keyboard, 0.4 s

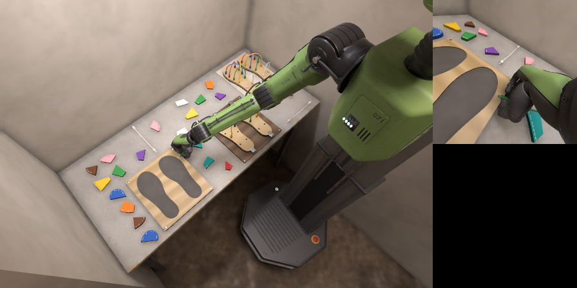R -147 1091 560, -4 97 -24, -82 10 57, 7, tips 17 31 107, 18 63 108, 7 43 72, -10 41 64. Base. Camera 1105, 1 87 49, 100 -1 0

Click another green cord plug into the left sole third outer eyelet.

> r4 middle 0 1 2
